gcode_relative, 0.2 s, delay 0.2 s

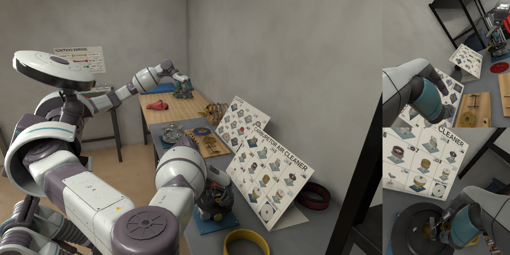R 609 -300 127, 1 -4 -100, 85 -53 3, 15, tips 20 39 153, 34 75 154, 9 74 154. L 748 446 309, 18 -34 -92, -44 81 -39, 12, tips 22 -35 153, 23 -81 155, 9 -54 92. Base. Camera 276 -925 774, 31 85 -43, 94 -35 -1

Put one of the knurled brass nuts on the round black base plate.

T1 G91 G1 X-0.1 Y-0.1 Z-0.3 A0.0 B0.0 C0.0 S20.6
T1 M100 (thumb) -0.3 -3.0 0.2
T1 M100 (index) 0.2 2.2 0.0
T1 M100 (middle) 0.0 2.4 0.2
T2 G91 G1 X0.0 Y0.0 Z0.0 A0.0 B0.0 C0.0 S12.5
